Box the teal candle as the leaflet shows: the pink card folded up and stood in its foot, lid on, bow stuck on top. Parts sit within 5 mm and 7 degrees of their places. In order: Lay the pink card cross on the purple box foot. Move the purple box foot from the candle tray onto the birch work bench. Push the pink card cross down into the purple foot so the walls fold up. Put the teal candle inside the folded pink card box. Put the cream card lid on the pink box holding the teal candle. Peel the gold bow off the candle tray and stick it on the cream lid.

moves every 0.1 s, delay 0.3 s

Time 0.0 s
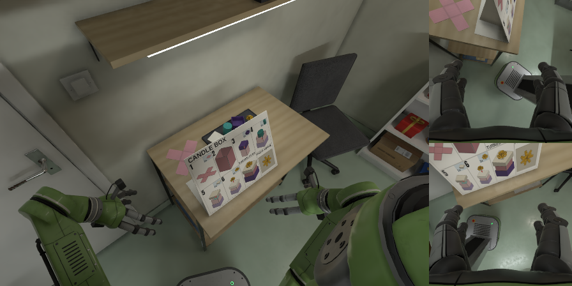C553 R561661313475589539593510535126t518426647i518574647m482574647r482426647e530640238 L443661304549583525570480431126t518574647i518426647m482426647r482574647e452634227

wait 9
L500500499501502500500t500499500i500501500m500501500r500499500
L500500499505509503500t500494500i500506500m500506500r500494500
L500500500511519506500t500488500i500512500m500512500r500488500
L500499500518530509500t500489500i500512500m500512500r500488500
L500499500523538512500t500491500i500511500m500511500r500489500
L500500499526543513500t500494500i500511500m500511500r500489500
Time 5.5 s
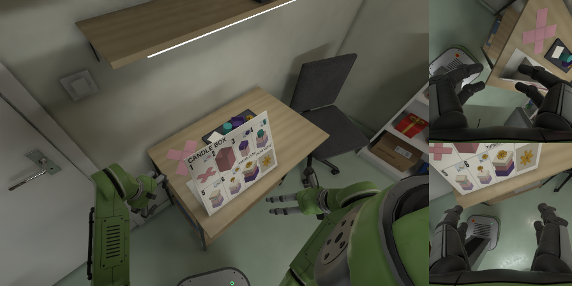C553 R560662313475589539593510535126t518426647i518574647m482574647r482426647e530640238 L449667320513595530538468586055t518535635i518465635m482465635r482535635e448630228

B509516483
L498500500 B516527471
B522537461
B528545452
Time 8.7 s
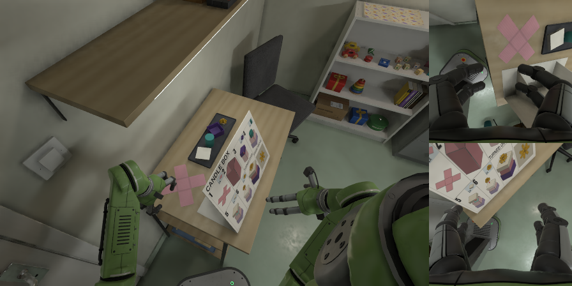C553 R561662313475589539593510535126t518426647i518574647m482574647r482426647e530640238 L453678324513597522556475579055t518535635i518465635m482465635r482535635e448632233

L512534513497518505500
L512534512497518504500
L512535512497517504500
L513535513496517505500
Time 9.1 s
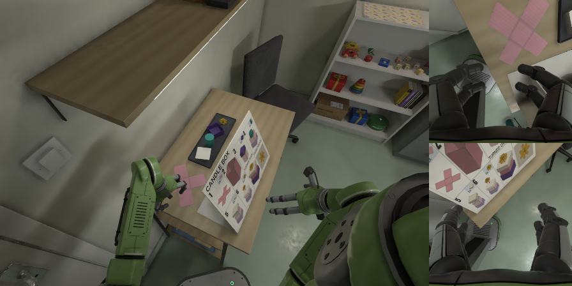C553 R560662313475589539593510535126t518426647i518574647m482574647r482426647e530640237 L457691329510599514573483566055t518535635i518465635m482465635r482535635e448633243

L513534513496517505500
L512532512497517505500
L510527509498514504500
L507520507499510503500
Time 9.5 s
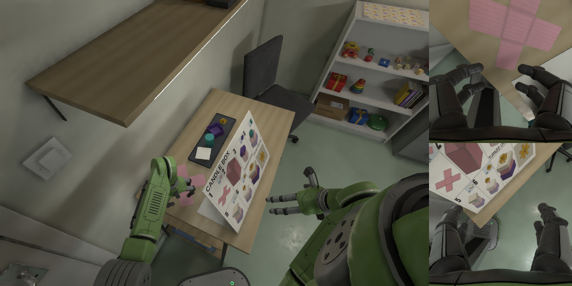C553 R561662313475589539593510535126t518426647i518574647m482574647r482426647e530640237 L463706334506600506588492547055t518535635i518465635m482465635r482535635e450634254

L504511503499506501500
L502505501500503500500
hold
hold
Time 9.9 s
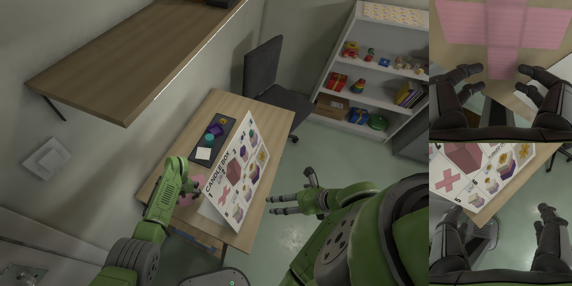C553 R560662313475589539593510535126t518426647i518574647m482574647r482426647e530640237 L467718338500600500596500527055t518535635i518465635m482465635r482535635e453634265

hold
hold
hold
L500500499
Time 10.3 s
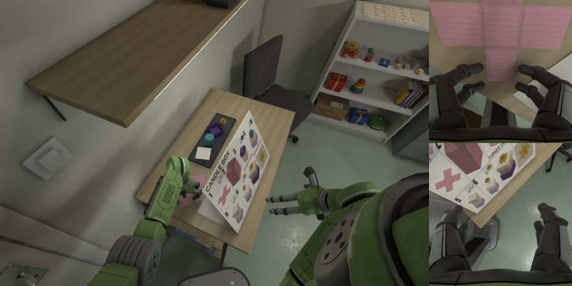C553 R560662313475589539593510535126t518426647i518574647m482574647r482426647e530640237 L467719339500600500597500526055t518535635i518465635m482465635r482535635e454634266

L500501499
L500505499
L499510499
L499512499
L500510500
L500509499
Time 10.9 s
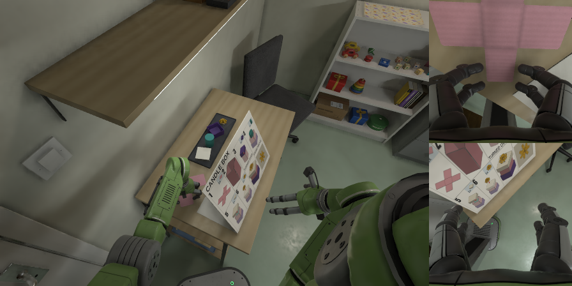C553 R560662313475589539593510535126t518426647i518574647m482574647r482426647e530640237 L467720339500600500597500526055t518535635i518465635m482465635r482535635e454634266

L500508499t500499499i500501498m500501498r500499498
L500505499t500497499i500504499m500504499r500496499
L499504498t500495499i500508499m500508499r500492499
L499504498t500493498i500510498m500510498r500490498
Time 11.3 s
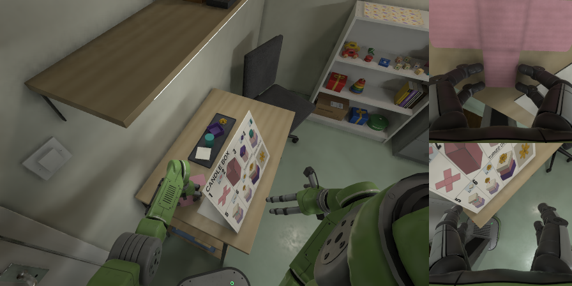C553 R560662313475589539593510535126t518426647i518574647m482574647r482426647e530640237 L467725339500600500597500526055t518535635i518465635m482465635r482535635e454634268

L499505498
hold
hold
hold
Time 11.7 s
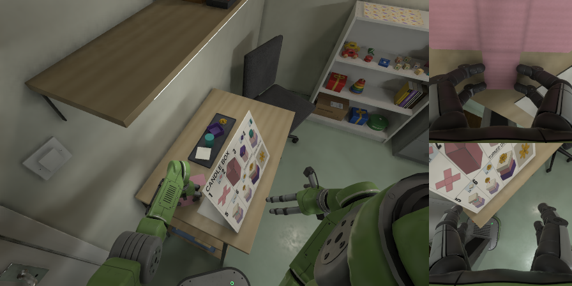C553 R560662314475589539593510535126t518426647i518574647m482574647r482426647e530640238 L467726339500600500597500526049t518532634i518468634m482468634r482533634e454634269

L499502498
L499499498
L499496498
L500492498
L500487499
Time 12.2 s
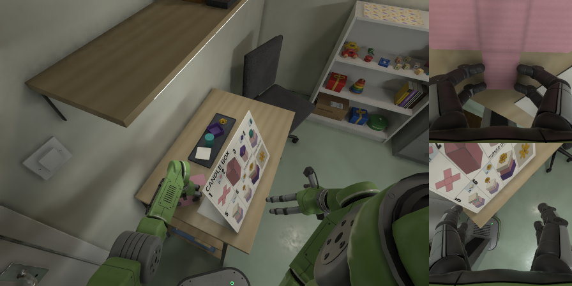C553 R560662313475589539593510535126t518426647i518574647m482574647r482426647e530640238 L467726339500600500597500526050t518533634i518467634m482467634r482533634e454634269

L500484498
L500484499
L500486499
L500492499
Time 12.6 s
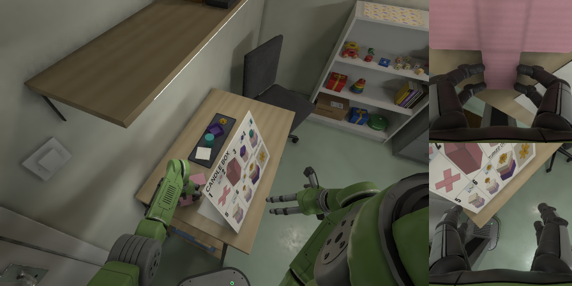C553 R560662313475589539593510535126t518426647i518574647m482574647r482426647e530640237 L467722339500600500597500526050t518533634i518467634m482467634r482532634e454634267

L500496500
hold
hold
hold
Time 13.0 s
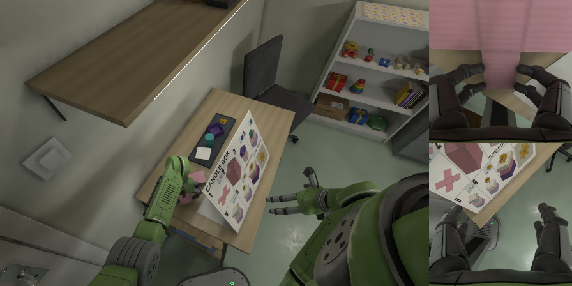C553 R560662313475589539593510535126t518426647i518574647m482574647r482426647e530640237 L467718339500600500597500526050t518533634i518467634m482467634r482532634e453634265

hold
L499500499
hold
L499500498
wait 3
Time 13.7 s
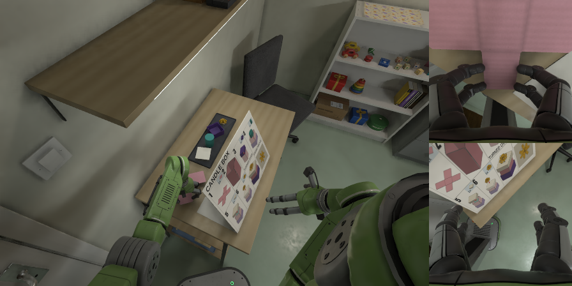C553 R560662313475589539593510535126t518426647i518574647m482574647r482426647e530640237 L467718339500600500597500526050t518533634i518467634m482467634r482532634e453634266

L496491499502501501500
L492482499504501501500
L488471499506501501500
L485464499507502501500
L483458498508503501500
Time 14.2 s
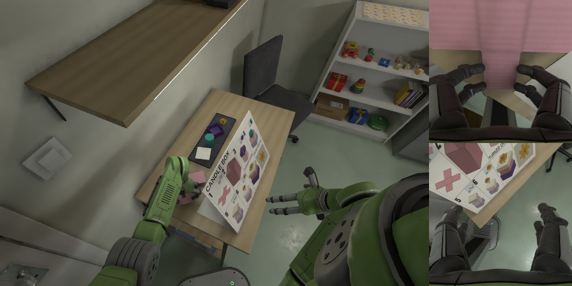C553 R560662313475589539593510535126t518426647i518574647m482574647r482426647e530640237 L466717338500600501597500525050t518533634i518467634m482467634r482532634e453634264

L485457497509503502500
L489457495510502502500
L493458493511503502500
L497458491513504502500
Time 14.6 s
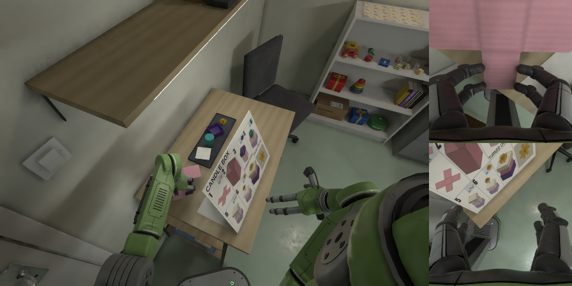C553 R560662313475589539593510535126t518426647i518574647m482574647r482426647e530640237 L461703339499599511597499523050t518533634i518467634m482467634r482532634e451633255

L501457489516504503500
L505456487518504503500
L507456486518505503500
L508456485517505503500
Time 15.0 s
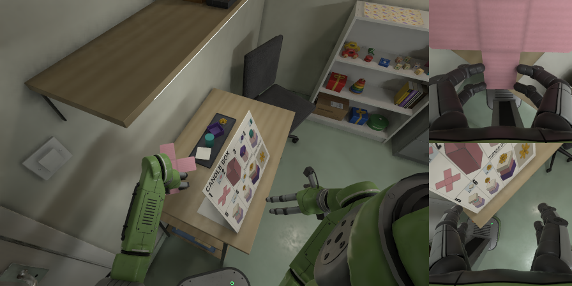C553 R560662313475589539593510535126t518426647i518574647m482574647r482426647e530640237 L457685337497596528598497518050t518533634i518467634m482467634r482532634e449632243

L508456486517505503500
L508457487517504503500
L507460487516504503500
L506467489513504502500
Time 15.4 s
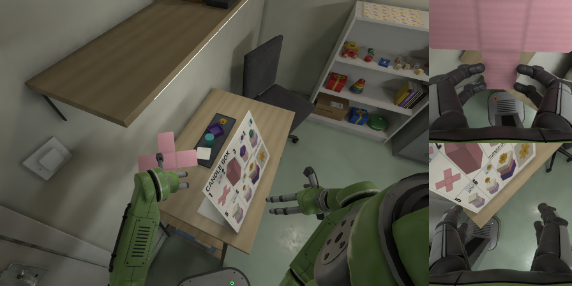C553 R560662314475589539593510535126t518426647i518574647m482574647r482426647e530640238 L460667332496586551599498511050t518533634i518467634m482467634r482532634e446632228

L505475492510503501500e492500485
L503486496506502501500e495502493
hold
hold
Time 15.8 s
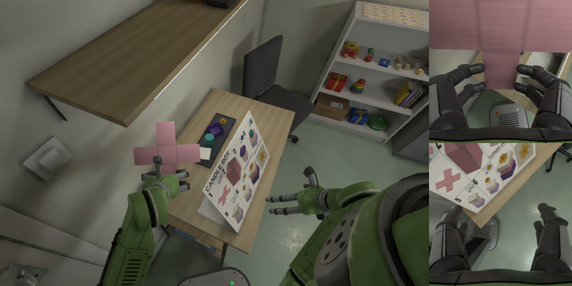C553 R560662314475589539593510535126t518426647i518574647m482574647r482426647e530640238 L462652328496574567600500506050t518533634i518467634m482467634r482532634e442630216

hold
hold
hold
hold
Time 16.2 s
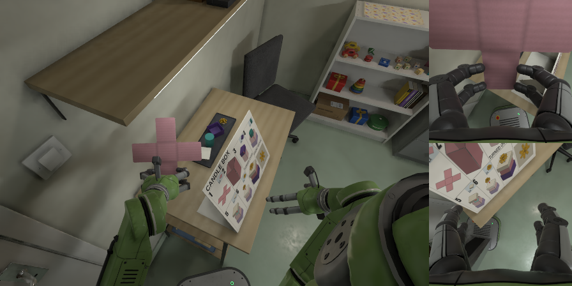C553 R560661314475589539593510535126t518426647i518574647m482574647r482426647e530640238 L463646327497569572600500504050t518533634i518467634m482467634r482532634e440629214

L500500500
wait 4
B500497503
B500494505
B500492506
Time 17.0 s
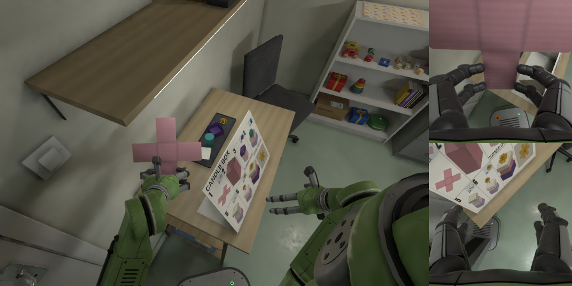C553 R560661313475589539593510535126t518426647i518574647m482574647r482426647e530640238 L463646327497569572600500504050t518533634i518467634m482467634r482532634e440630214

L503500500 B500494504
hold
hold
L497500499
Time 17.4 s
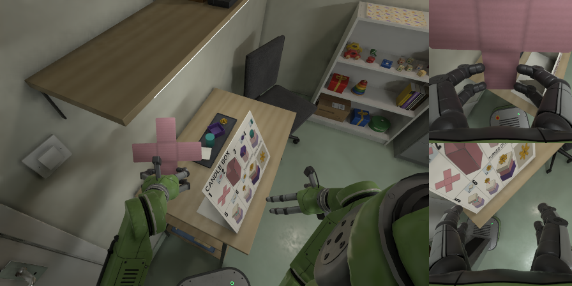C553 R561661314475589539593510535126t518426647i518574647m482574647r482426647e530640238 L463646327497569572600500504050t518533634i518467634m482467634r482532634e440630214

hold
hold
hold
hold
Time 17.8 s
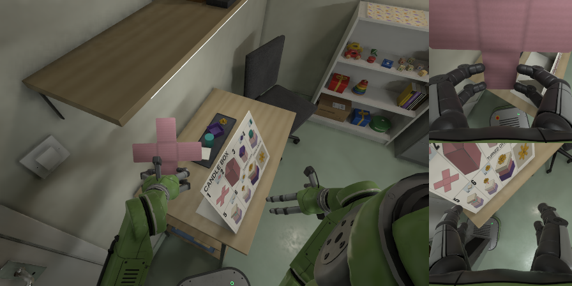C553 R560661313475589539593511535126t518426647i518574647m482574647r482426647e529640238 L463646327497569572600500504050t518533634i518467634m482467634r482532634e440630214

hold
hold
hold
hold
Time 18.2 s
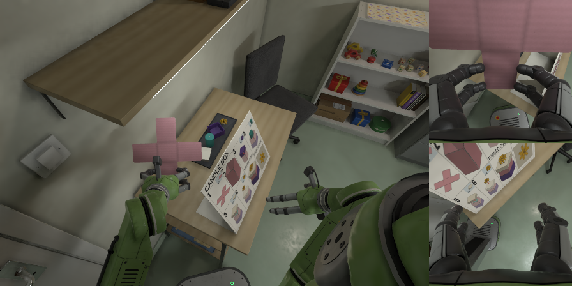C553 R560661314475589539593510535126t518426647i518574647m482574647r482426647e530640238 L463646327497569572600500504050t518533634i518467634m482467634r482532634e440630214

hold
hold
hold
hold
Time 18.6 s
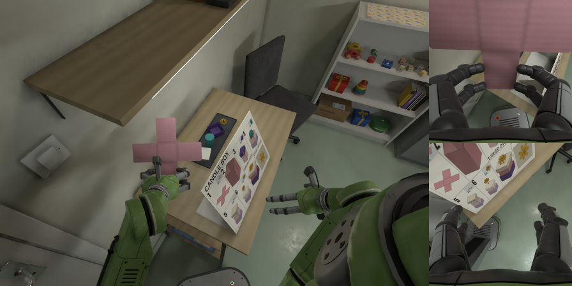C553 R561661314475589539593510535126t518426647i518574647m482574647r482426647e530640238 L463646327497569572600500504050t518533634i518467634m482467634r482532634e440630214

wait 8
B500498501
B500496502
B500496502
hold
hold
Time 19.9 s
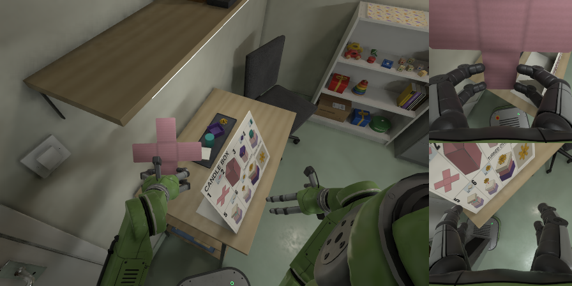C553 R561661314475589539593510535126t518426647i518574647m482574647r482426647e530640238 L463646327497569572600500504050t518533634i518467634m482467634r482532634e441630214

hold
hold
hold
hold
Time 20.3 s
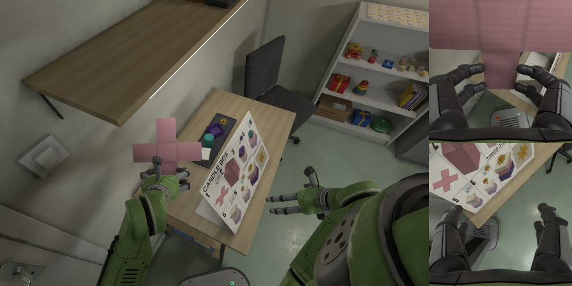C553 R560661313475589539593511535126t518426647i518574647m482574647r482426647e529640238 L463646327497569572600500504050t518533634i518467634m482467634r482532634e440630214

hold
hold
hold
hold
